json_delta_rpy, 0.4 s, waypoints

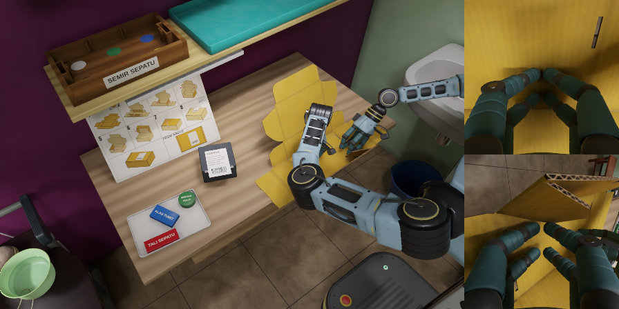R 464 -72 787, -1 67 -74, -1 74 67, 3, tips 19 -9 131, 19 10 132, -19 9 131, -19 -9 131. L 519 56 778, 3 0 -100, -1 100 0, 2, tips 19 9 131, 19 -9 131, -19 -9 131, -19 10 131. Base. Camera -1 688 1786, 54 -32 -78, -56 -82 -5

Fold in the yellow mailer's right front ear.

{"right": {"position": {"x": 0.9, "y": -0.2, "z": -1.7}, "rotation": {"roll": 0.0, "pitch": 0.1, "yaw": -0.1}, "grip": 0.05, "index": {"index_x": 0.0, "index_y": 2.3, "index_z": 0.5}, "middle": {"middle_x": 0.0, "middle_y": 0.6, "middle_z": 0.0}, "ring": {"ring_x": 0.0, "ring_y": -0.3, "ring_z": 0.1}}, "left": {"position": {"x": 0.5, "y": 0.3, "z": -13.3}, "rotation": {"roll": 0.0, "pitch": -1.0, "yaw": 0.2}, "grip": 0.15, "thumb": {"thumb_x": -0.9, "thumb_y": 5.9, "thumb_z": 3.0}, "index": {"index_x": 0.0, "index_y": -8.1, "index_z": 3.0}, "middle": {"middle_x": 0.0, "middle_y": -0.6, "middle_z": 0.7}, "ring": {"ring_x": 0.0, "ring_y": 0.1, "ring_z": 0.7}}}
